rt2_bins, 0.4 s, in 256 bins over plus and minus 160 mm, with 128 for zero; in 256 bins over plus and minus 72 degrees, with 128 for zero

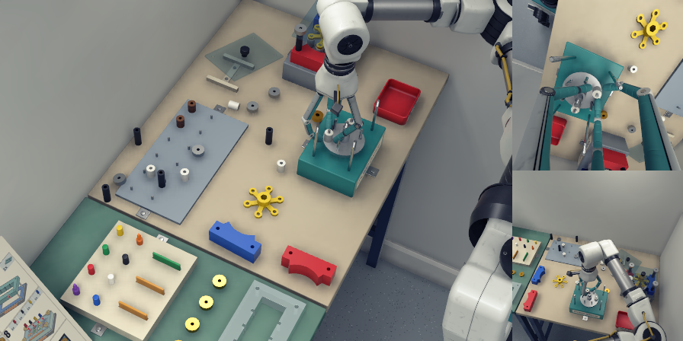R 465 -281 77, 0 0 -100, 100 -5 0, 26, tips 0 -19 199, 17 9 199, -17 10 199. Base. Camera 48 793 1439, 29 -53 -80, -85 -52 4

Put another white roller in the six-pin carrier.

0 130 130 159 128 128 127 215 128 128 128 128 128 128 128 128 128 128 128 128
